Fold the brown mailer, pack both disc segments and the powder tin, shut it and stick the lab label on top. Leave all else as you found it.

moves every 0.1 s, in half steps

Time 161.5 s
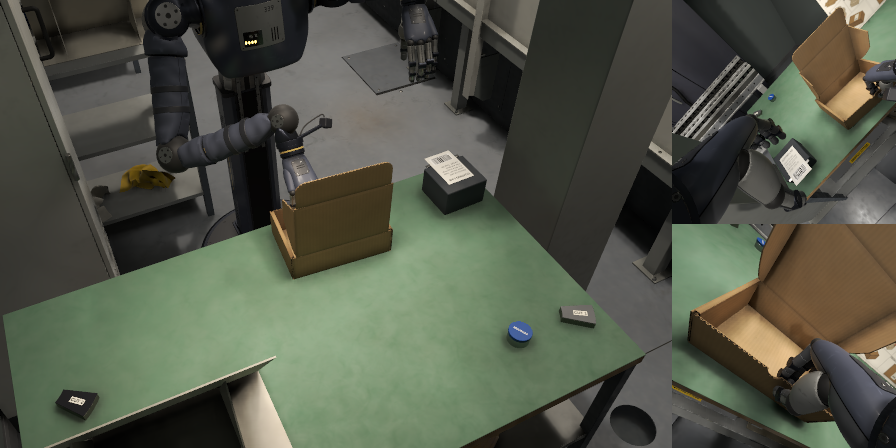C545 R480775530501600496542496409000t516539623i522551625m504551623r487550623l473551609e396759564 L541708583500600500481500598079t515500624i521407625m504406625r487406621l472405607e577693668

R451498424500494500500t506540476i497475486r501492496
R451498425500494500500i496474486m501491496r502491495l501497499
R450500427500496500500t505538477r502491495
R452500428500496500500i497473485r502492496l500498499e454476480
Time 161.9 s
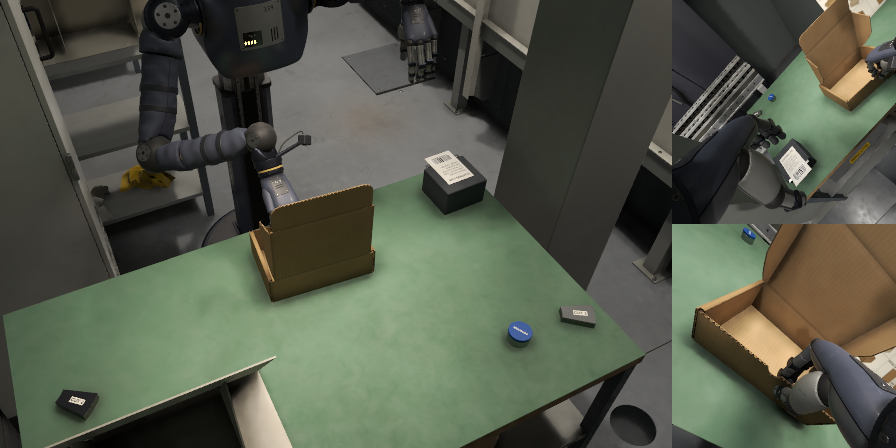C545 R469775513501600497546496411000t516539623i521551626m505550624r488549622l473548609e385755559 L540708583500600500481500598079t515500624i521407625m504406625r487406621l472405607e577693668

R453498426500494500500r501493496 L500500500
R451498425
R453500426500496500500
R453500426500494500500
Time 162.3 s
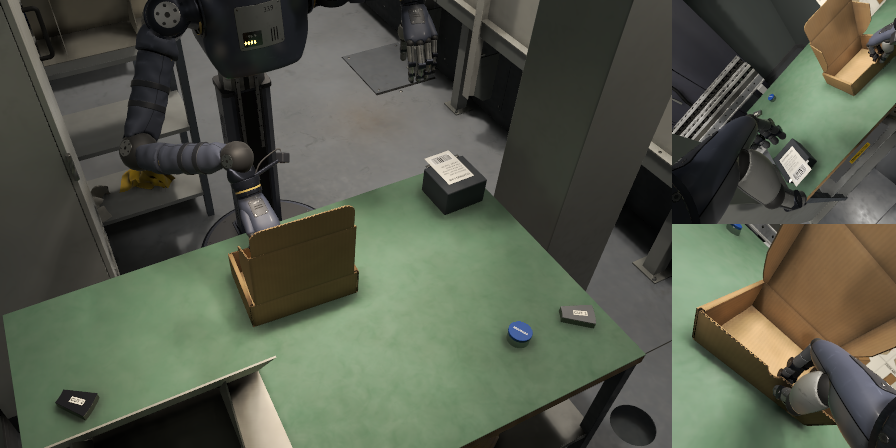C545 R458774497502600497549497413000t516539623i521551626m505550624r487548621l473548608e377750555 L540708582500600500481500598079t515500624i521407625m504406625r487406621l472405607e577693668

R453500426
R462498441498498500500t502523490i498485493m500495498r501496498l501500500
R480498472498498500500t500502500i500498500m500499500r500499500l501500500
R495500495t500499500i500501500m500501500r500502500l500501500
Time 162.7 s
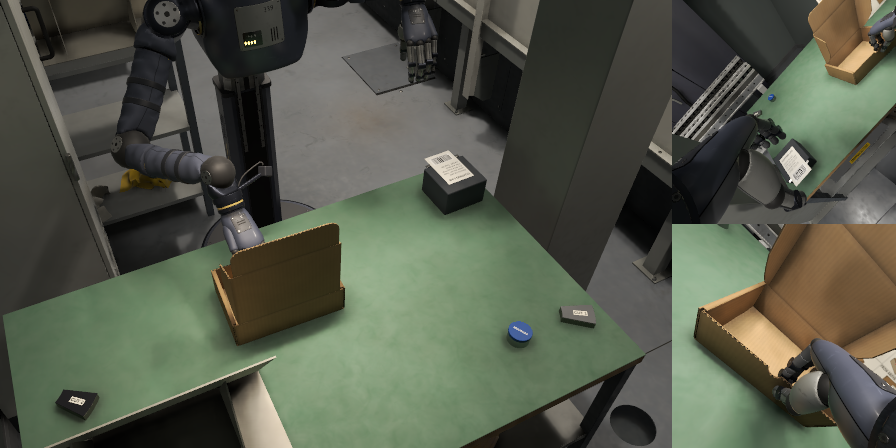C545 R452774487502600497551496414000t516537624i521552626m506551624r487549622l474548608e373746553 L540708582500600500481500598079t515500624i521407625m504406625r487406621l472405607e577693668

Rt500498500i501502500m500503500r500503500l499503500
Rt500498499i500504499m500504499r500505500l499505500
Rt500494499i500513500m500508500r500508500l499510500
Rt500488500i500515499m500513501r500513500l499517501
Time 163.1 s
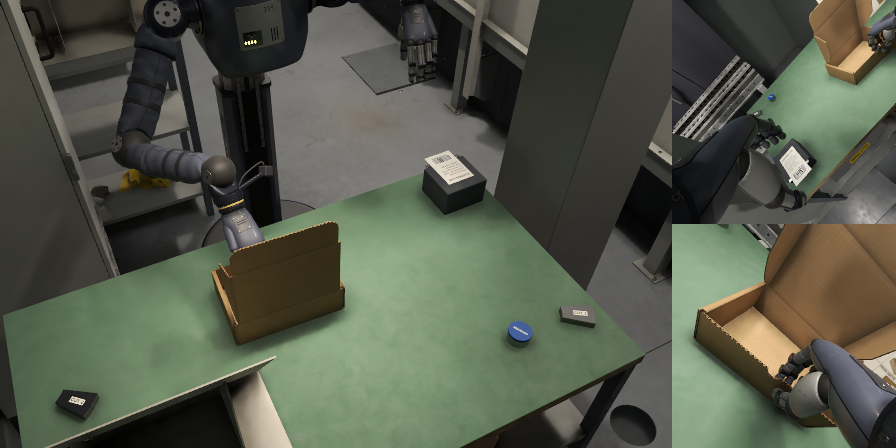C545 R452774487502600496551496414011t516533623i521560626m506557624r487555621l472556608e374746553 L540708582500600500481500598079t515500624i521407625m504406625r487406621l472405607e577693668

Rt499491501i500511500m499511502r501509500
Rt499495501i500504500m499507501r500510500
Rm499503501r500506500l501505500
R500488500
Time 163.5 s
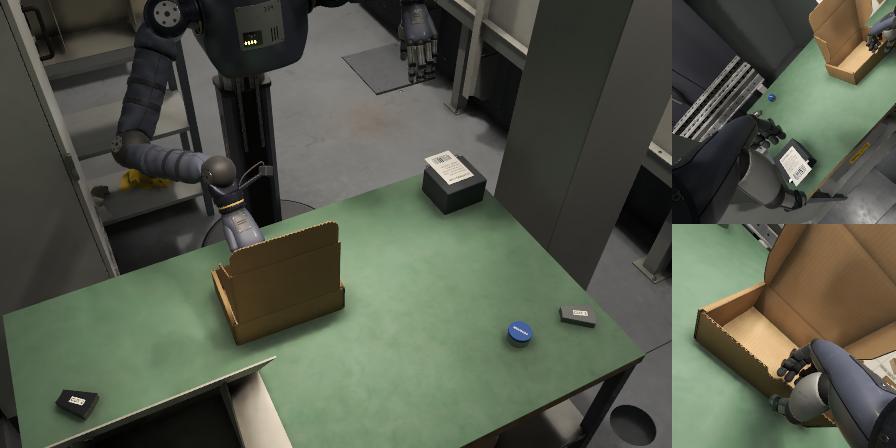C545 R452774487502600497551496414026t515526624i521567625m505567625r487567621l472569609e374746553 L540708582500600500481500598079t515500624i521407625m504406625r487406621l472405607e577693668

R500460500
R498438500
R500432500
R507438514494500499500t500496500i500504500m500505500r500504500l500504500
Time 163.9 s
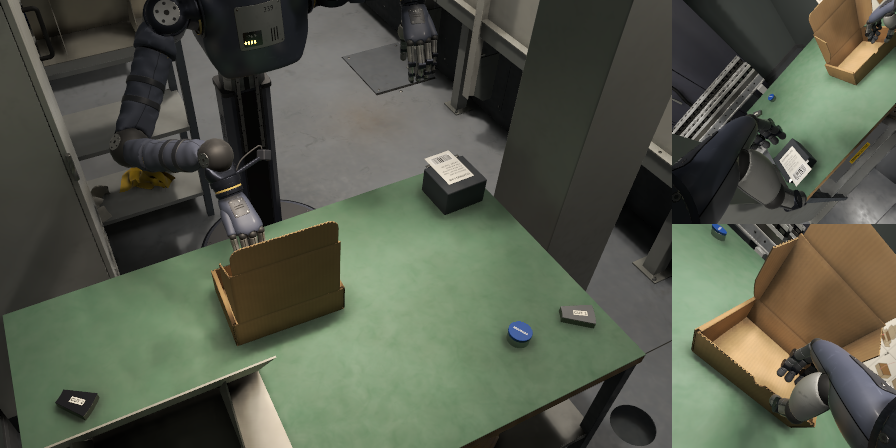C545 R452761487502600496551495414027t515526624i521567625m504567626r487568621l473570609e374743550 L540708582500600500481500598079t515500624i521407625m504406625r487406621l472405607e577693668

R519450538481504495500
R529460557471506493500t500493500i500507500m500507500r500507500l500507500
R533462564469506492500i500505500m500505500
R535462565467506492500t500494500i500506500m500506500r500506500l500506500e507520514
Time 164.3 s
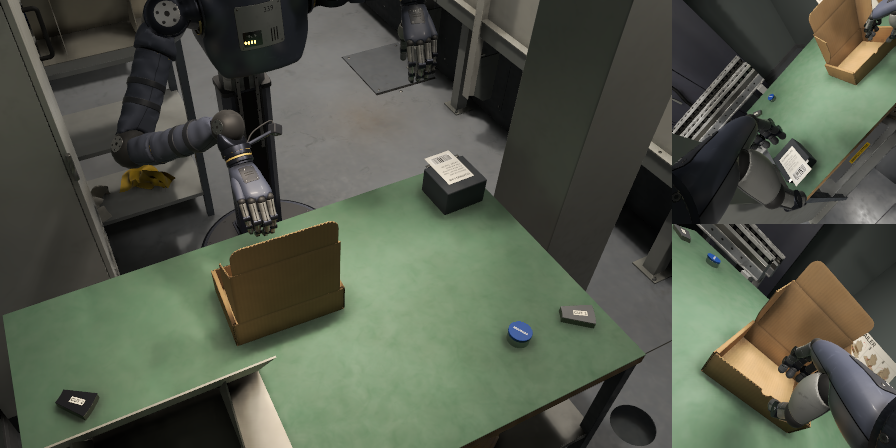C545 R459751498507596474546474415041t515519624i521575626m504575626r487575621l473577609e374746553 L540708583500600500481500598079t515500624i521407625m504406625r487406621l472405607e577693668

R535464565467506493500t500494500i500506500m500506500r500506500l500506500
R534464562469506494500t500494500i500506500m500505500r500506500l500506500
R534464562469506492500t500493500i500506500m500506500r500506500l500505500
R534462562467506492500i500505500m500505500r500505500l500505500
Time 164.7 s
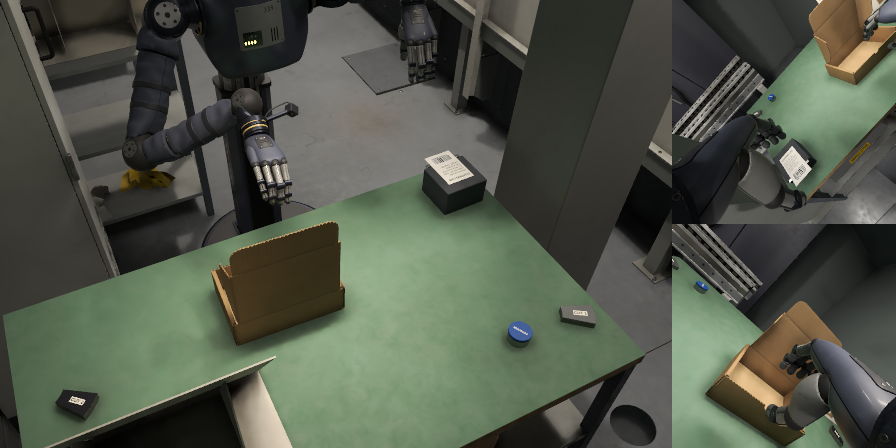C545 R466743512511586450540451423055t515512624i521582626m504582626r487582621l473585609e379751556 L540708582500600500481500598079t515500624i521407625m504406625r487406621l472405607e577693667

R536464563467506492500t500493500i500507500m500507500r500507500l500506500
R536464563467506492500
R534464562467508492500t500492500i500507500m500507500r500507500l500504499e546514512
R534464560467508492500l500504499
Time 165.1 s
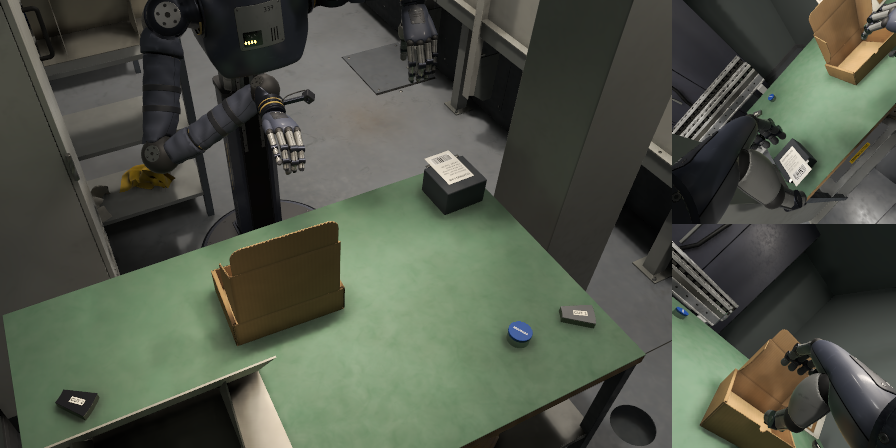C545 R474734525513570429532430436071t514504624i521590626m504589626r487590622l473591609e388755559 L540708582500600500481500598079t515500624i521407625m504406625r487406621l472405607e577693667

R534464560467506492500t501492500i500507500m500508500r500508500l499507497
R527472548475504494500
R512486524488502497500
R503496505t500499500
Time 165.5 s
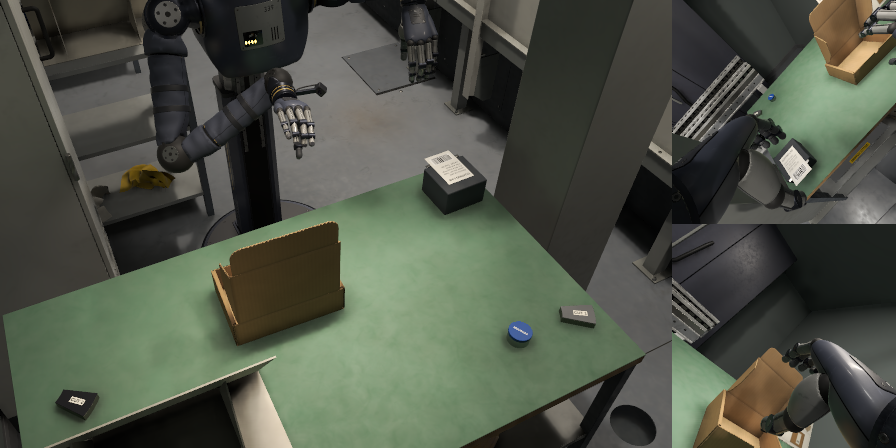C545 R479729533513558420528420447083t515498624i521595626m504596626r487596622l473594608e397757561 L541708583500600500481500598079t515500624i521407625m504406625r487406621l472405607e577693668

hold
R499500498500500500500
R500500500e500508508
Re505530536
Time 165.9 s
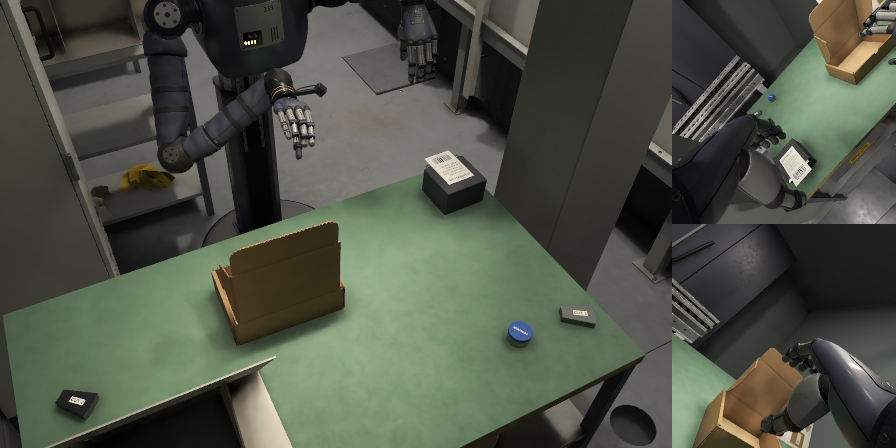C545 R479729533513558420528420447083t515498624i521595626m504596626r487597622l473594607e397758562 L540708582500600500481500598079t515500624i521407625m504406625r487406621l472405607e577693668

Re509544562
Re512546573
Re515542578
Re518538581
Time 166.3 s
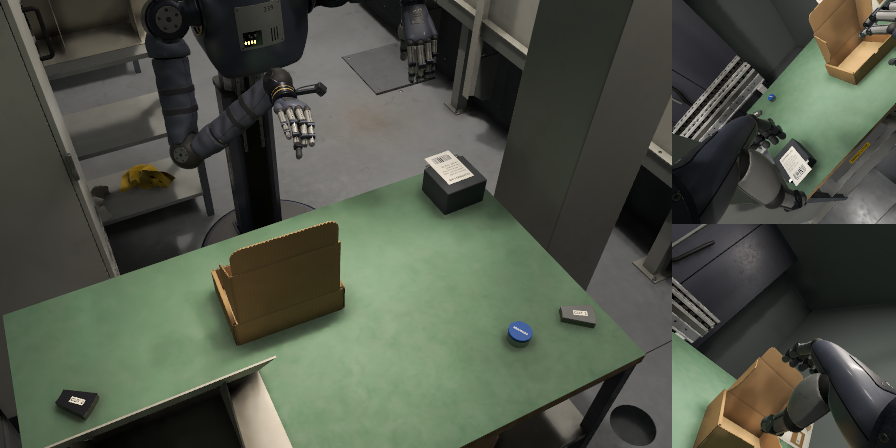C545 R479729533513558420528420446083t515498624i521595626m504596626r487597622l473594607e400767577 L540708582500600500481500598079t515500624i521407625m504406625r487406621l472405607e577693668

Re520532584
Re517522564
hold
hold
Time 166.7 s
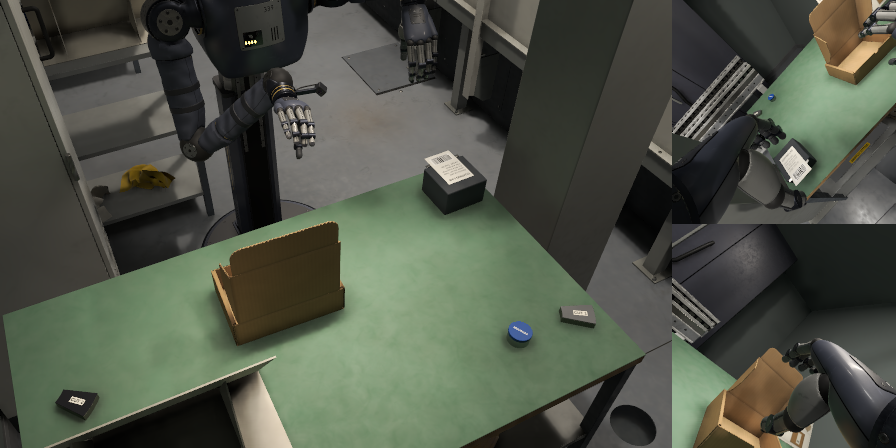C545 R479729533513558420528420447083t515498624i521595626m504596626r487597622l473594607e404772590 L541708583500600500481500598079t515500624i521407625m504406625r487406621l472405607e577693668

hold
R508478502500510500500e531486477 L525498531503488497500
R519454507500518500500e564470450 L554496563504474491500
R526444513501520502500e575458441 L566496579505470489500
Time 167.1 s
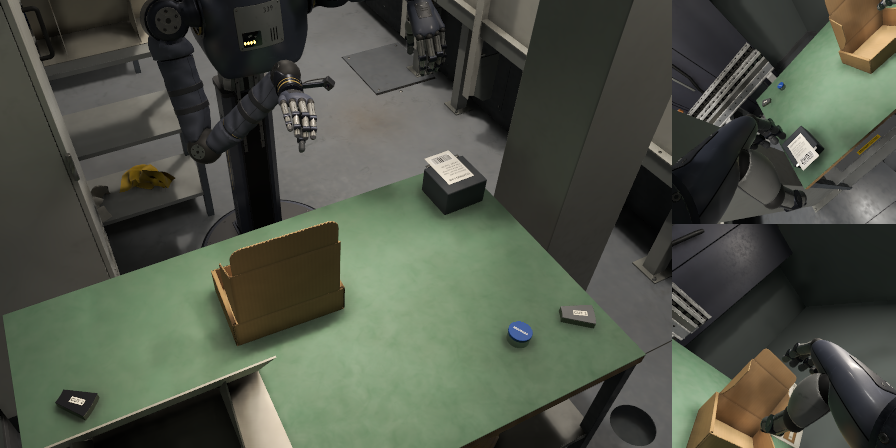C545 R481722533506558419523420444083t515498624i521595626m504596626r487597622l473594607e410769585 L548708591504600503469499595079t515500624i521407625m504406625r487406621l472405607e576692675

R524446512501522502500e575450441 L565496577506470491500
R521446507502522500500e571442442 L562496574506470491500
R515450504502520500500e563442448 L558496571507470489500
R510470502e539462469 L558496571507470489500
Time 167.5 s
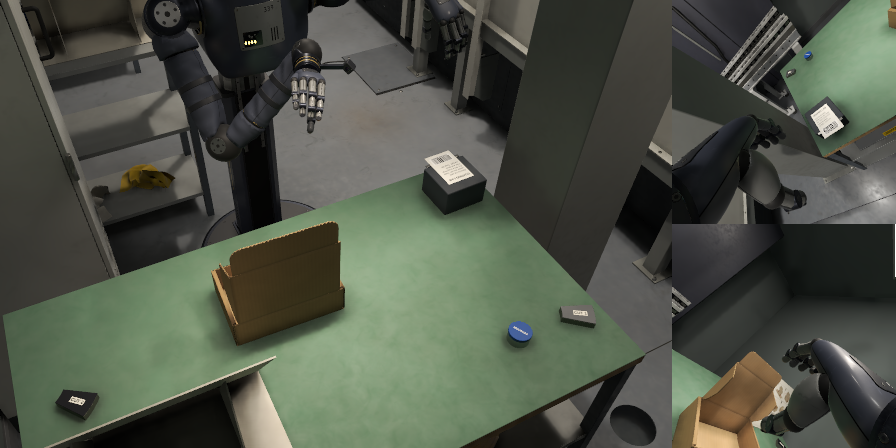C545 R485711535493559419515421441083t515498624i521595626m504596626r487597622l473594607e426757572 L562707608510599509448498585079t515500624i521407625m504406625r487406621l472405607e571691692

R503490503 L562496574507470489500
L564494574507470489500
L562496574507470489500
L560496571507470489500
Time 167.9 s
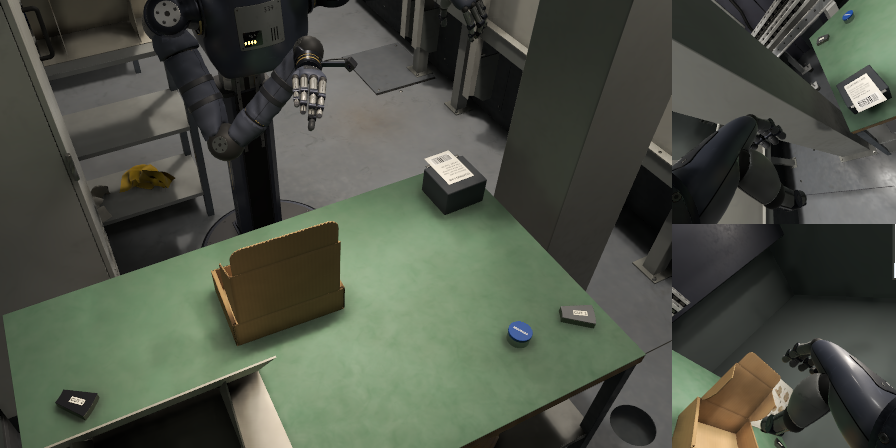C545 R485711535493559420515421441083t515498624i521595626m504596626r487597622l473594607e427755571 L577706625515598516429499571079t515500624i521407625m504406625r487406621l472405607e564690706

L557496566506472491500
L535498540505484495500
L511500513
L500500500500500498500
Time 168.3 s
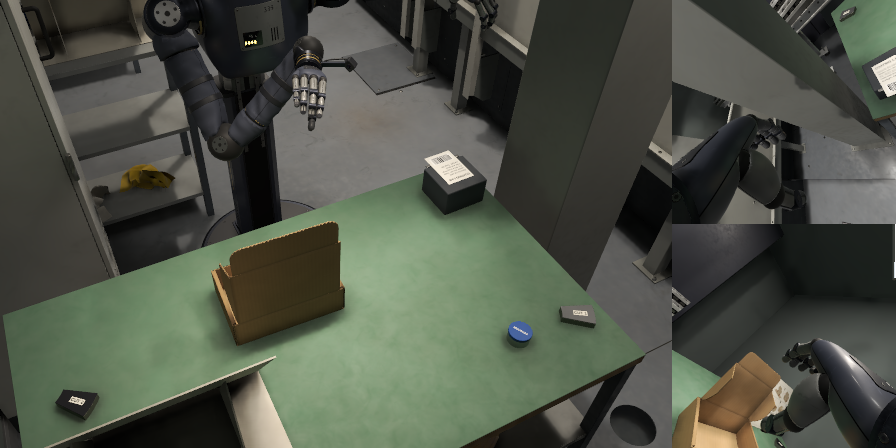C545 R485711535493559420515421441083t515498624i521595626m504596626r487597622l473594607e427755571 L583705632516597520423499563079t515500624i521407625m504406625r487406621l472405607e560689712

hold
hold
hold
R500498502500502500500
R500498502
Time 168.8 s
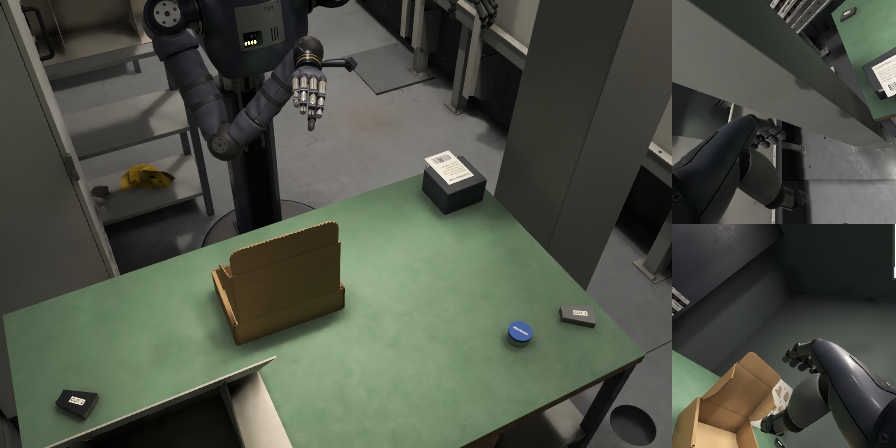C545 R485711535493559420515421441083t515498624i521595626m504596626r487597622l473594607e427755571 L583705632516597520423500563079t515500624i521407625m504406625r487406621l472405607e560689713

R500498502
hold
hold
hold
B496500500
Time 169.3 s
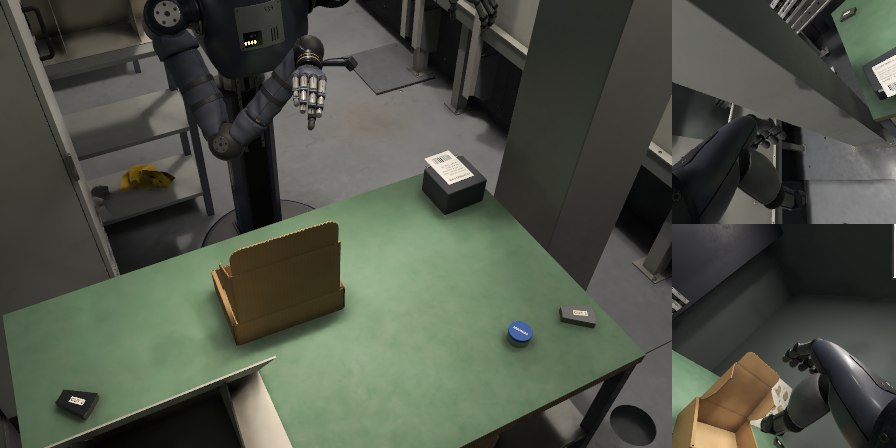C545 R485711536492559420515421440083t515498624i521595626m504596626r487597622l473594607e428755571 L583705632516597520423500563079t515500624i521407625m504406625r487406621l472405607e560689712

B484500500
B469500500
B457500499
B448500499
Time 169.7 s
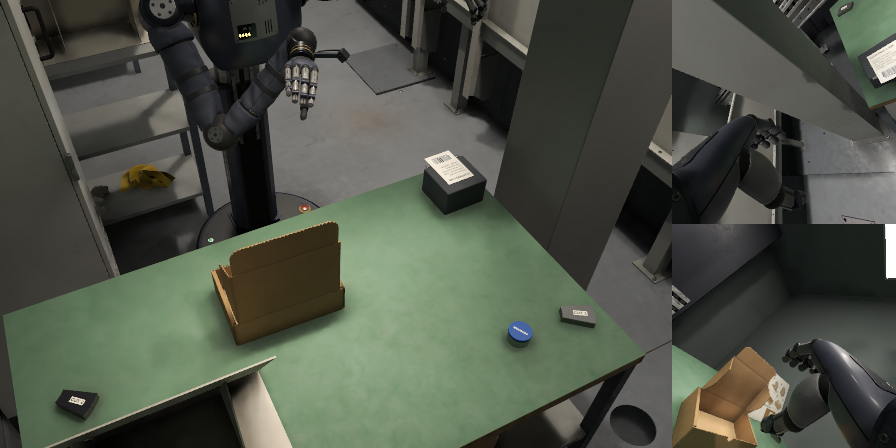C545 R480711546492559420515421440083t515498624i521595626m504596626r487597622l473594607e423755582 L578706642516597521423499563079t515500624i521407625m504406625r487406621l472405607e555689723

B444500499
B446500499
B453500499
B464500499
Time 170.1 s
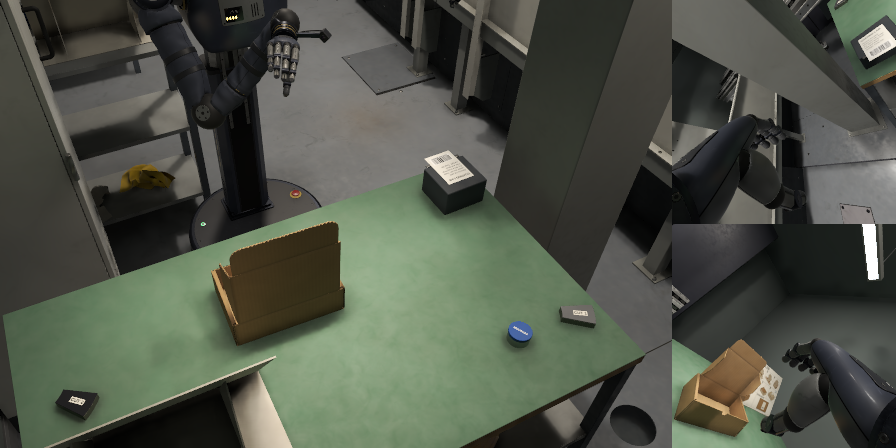C545 R469710568492559420515421441083t515498624i521595626m504596626r487597622l473594607e412755603 L567705665516597520423500563079t515500624i521407625m504406625r487406621l472405607e545689744

B478500499
B492500498
B499500491
B501500479
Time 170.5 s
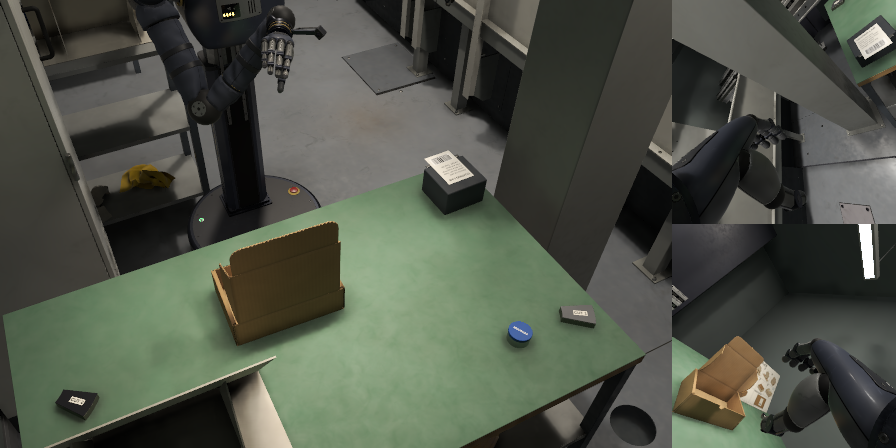C545 R465711571491559420513421440083t515498624i521595626m504596626r487597622l473594607e409755608 L565706666517597520424500565079t515500624i521407625m504406625r487406621l472405607e543689748

L499500496 B501500464
R493498502 L496498499 B500500452
B500500442
B500500435
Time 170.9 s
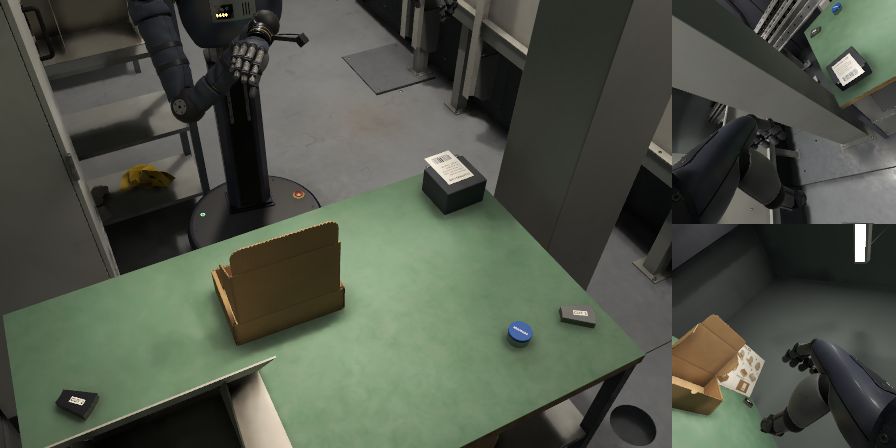C545 R445710566478559422504421439083t515498624i521595626m504596626r487597622l473594607e397755610 L559705643520597517435500576079t515500624i521407625m504406625r487406621l472405607e550689729

R499502496 L499500496 B500500430
R499500498 B500500427
B500500427
B500500431
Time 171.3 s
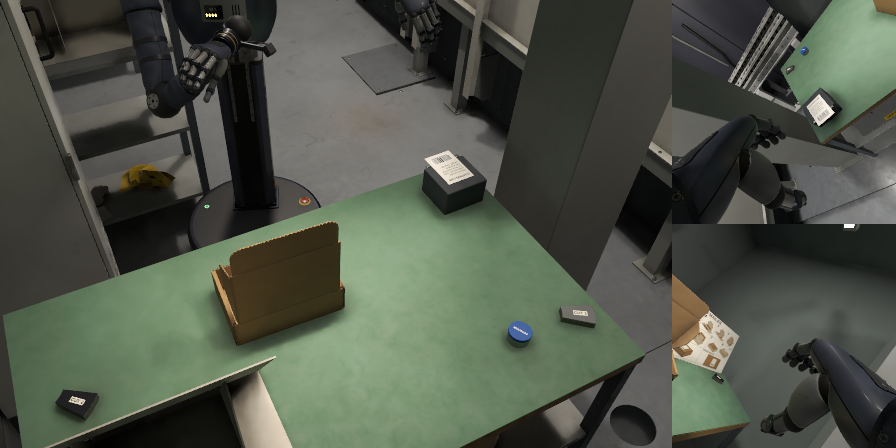C545 R416711563462559429490421439083t515498624i521595626m504596626r487597622l473594607e380755617 L544705612523597512454500589079t515500624i521407625m504406625r487406621l472405607e555689699

B500500437
B500500445
R502500500 B500500456
L501500502 B500500469
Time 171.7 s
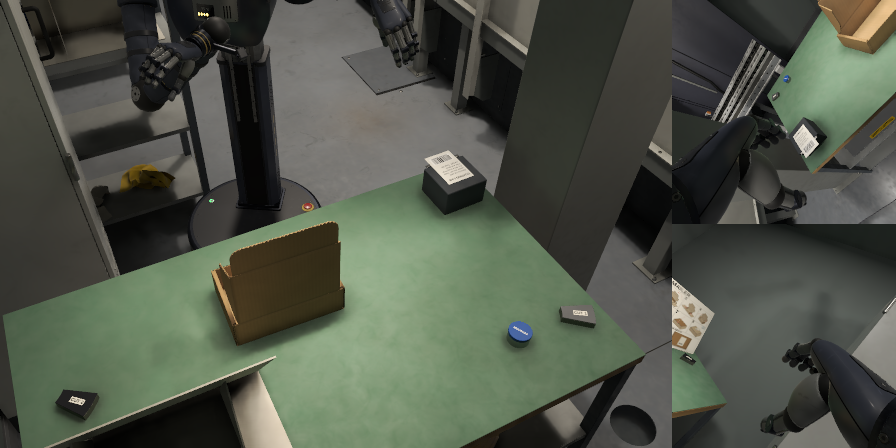C545 R398711564452559435481421441083t515498624i521595626m504596626r487597622l473594607e368755624 L532705595524597509467500594079t515500624i521407625m504406625r487406621l472405607e554689675

B500500482
R504500501 L503500505 B502500494
B509500500
B521500501
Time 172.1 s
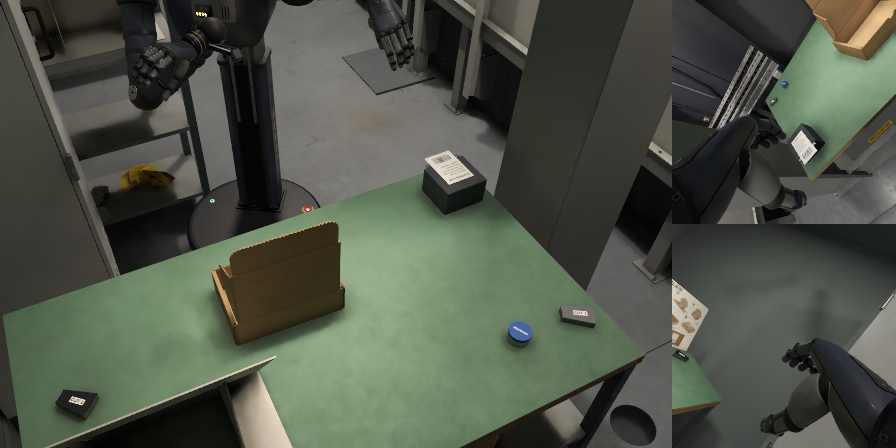C545 R394710563450559437480421443083t515498624i521595626m504596626r487597622l473594607e365755625 L529705590525597507470500595079t515500624i521407625m504406625r487406621l472405607e554689670

B534500501
B544500501
R497504489 B552500501
B558500501
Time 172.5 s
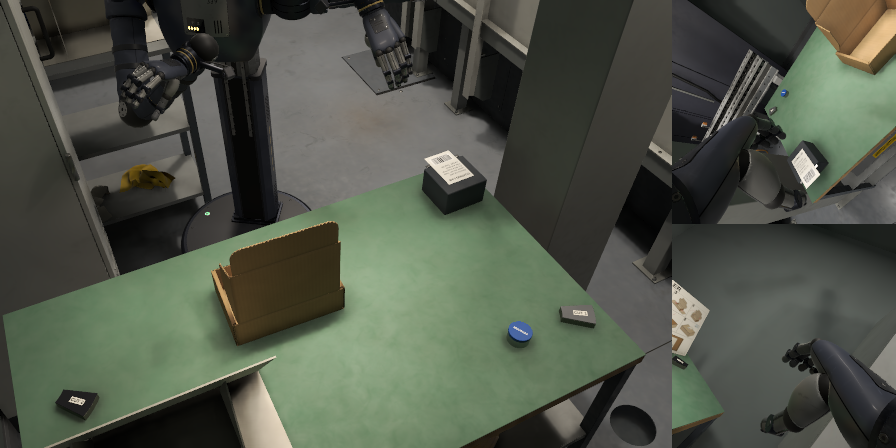C545 R391711542450559437480421442083t515498624i521595626m504596626r487597622l473594607e363755606 L526705569525597508470500595079t515500624i521407625m504406625r487406621l472405607e551689652

B562500501
B563500501
B561500501
B555500501
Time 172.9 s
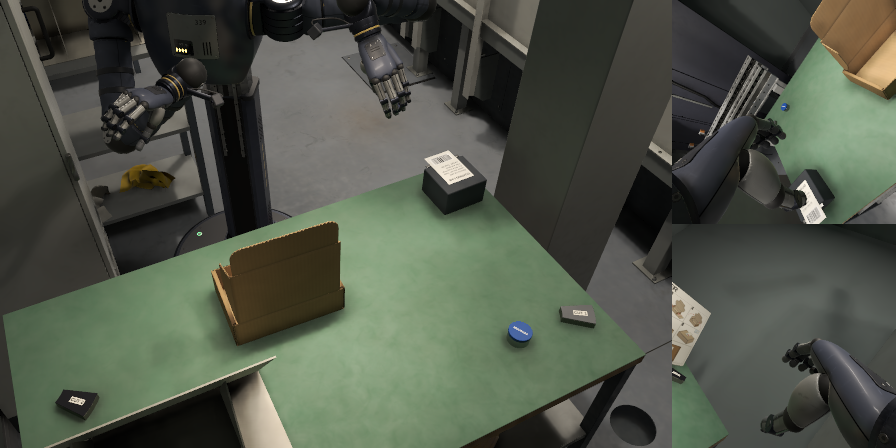C545 R388711514450559437480421442083t515498624i521595626m504596626r487597622l473594607e360755579 L523706541525597508470500595079t515500624i521407625m504406625r487406621l472405607e548689625

B548500500
B539500500
B528500500
B515500500
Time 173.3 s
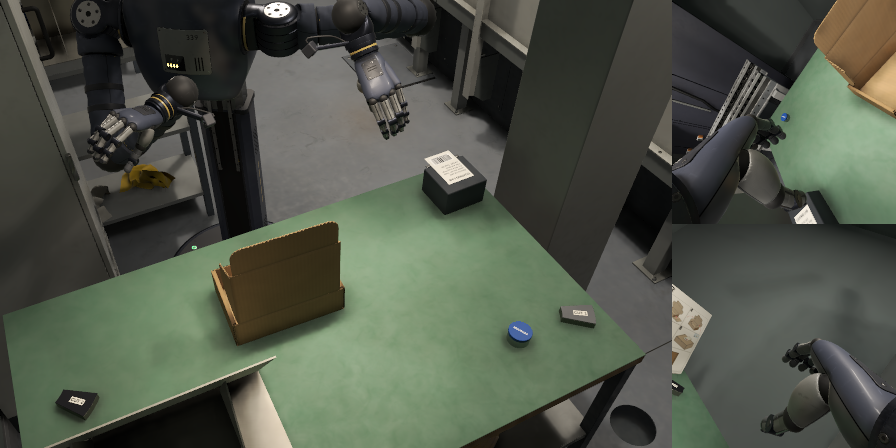C545 R386711499450559437480421442083t515498624i521595626m504596626r487597622l473594607e358755561 L521706527525597508470499595079t515500624i521407625m504406625r487406621l472405607e545689608

hold
hold
hold
hold
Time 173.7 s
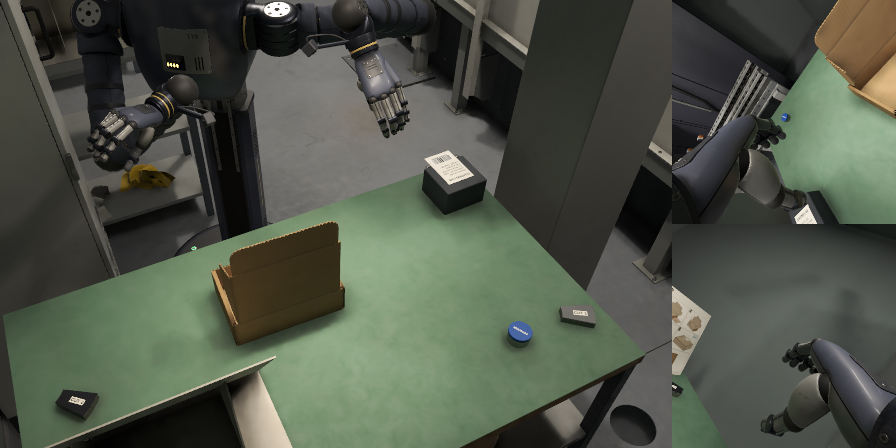C545 R386710500450559437480421442083t515498624i521595626m504596626r487597622l473594607e358755560 L521705527525597508470500595079t515500624i521407625m504406625r487406621l472405607e545689607

hold
hold
hold
hold
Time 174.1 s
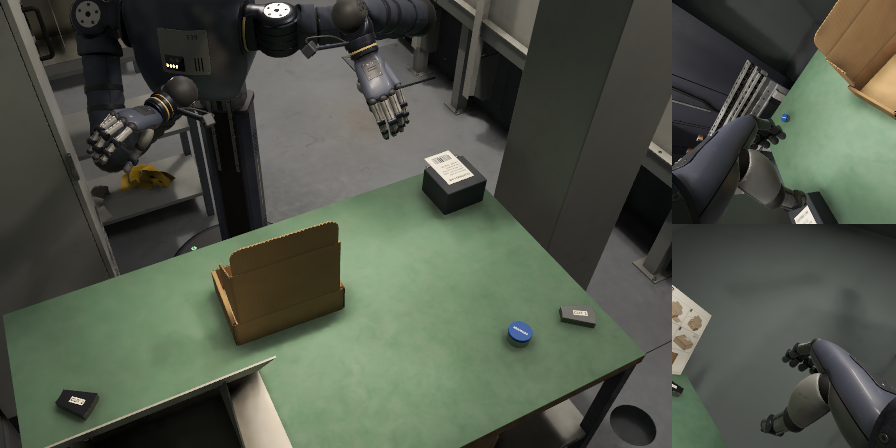C545 R386711499450559437480421442083t515498624i521595626m504596626r487597622l473594607e357755560 L521706527525597508470500595079t515500624i521407625m504406625r487406621l472405607e545689606

B504500504
B515500517
B529501532
R502504490 L502504490 B537501541
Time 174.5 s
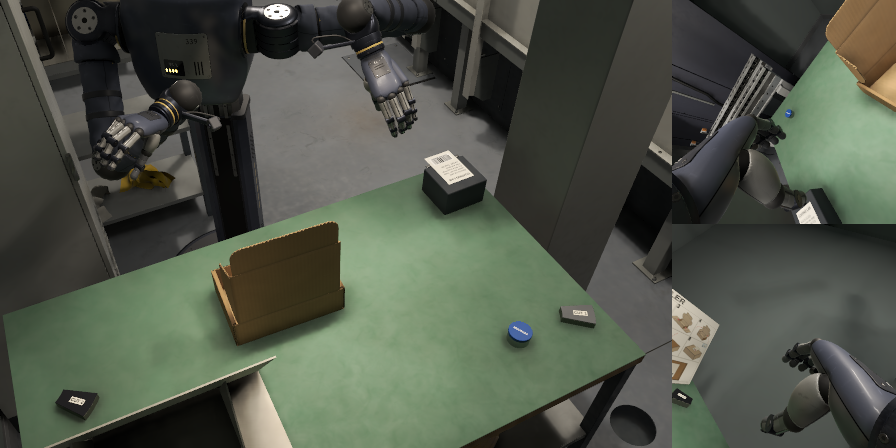C545 R393710490454559433484421441083t515498624i521595626m504596626r487597622l473594607e360755551 L526705527524597509463500593079t515500624i521407625m504406625r487406621l472405607e545689607

B534501537
B522501524
hold
R494492517 L494492517
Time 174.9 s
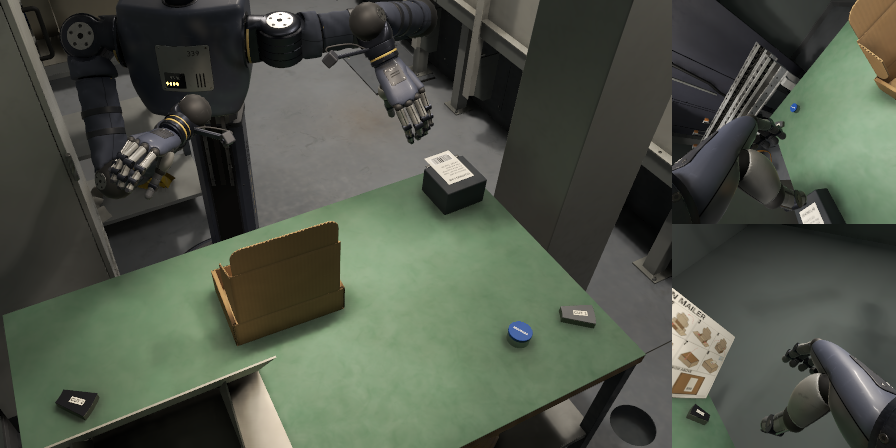C545 R401711480458559431487421440083t515498624i521595626m504596626r487597622l473594607e365755537 L532706524523597511458499591079t515500624i521407625m504406625r487406621l472405607e545689607

hold
hold
hold
hold
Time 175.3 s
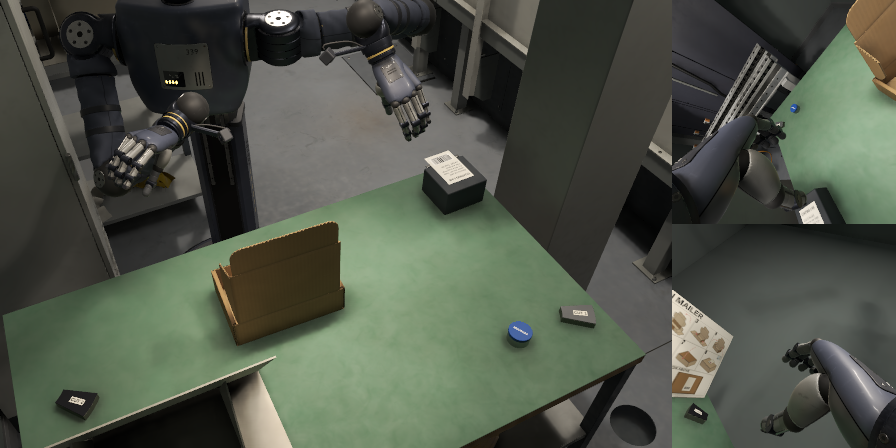C545 R400711480458559431487421440083t515498624i521595626m504596626r487597622l473594607e365755538 L531706524523597511458500591079t515500624i521407625m504406625r487406621l472405607e545689607

L501500502
hold
hold
hold
